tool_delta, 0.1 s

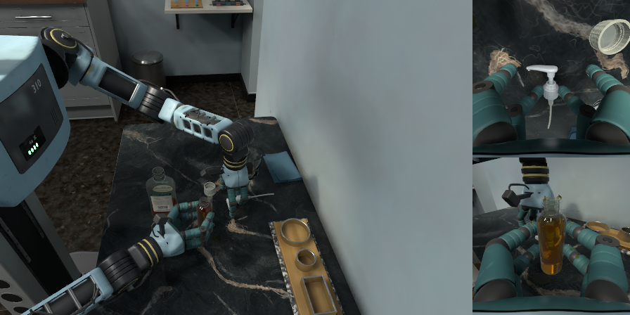R -64 615 491, 71 4 70, 70 -1 -71, 30, tips 19 -23 131, 19 24 131, -19 24 131, -19 -23 131. L 13 687 614, 0 100 0, -27 0 96, 90, tips 18 53 131, 19 -53 131, -19 -18 134, -19 17 134. Base. Camera 717, 2 65 76, 100 -3 0

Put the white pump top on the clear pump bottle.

R500500500500500500485t500517494i500475490m500476491r500523491 L500499464503502496500t500500500i500499500m500516495r500485495 B500500500
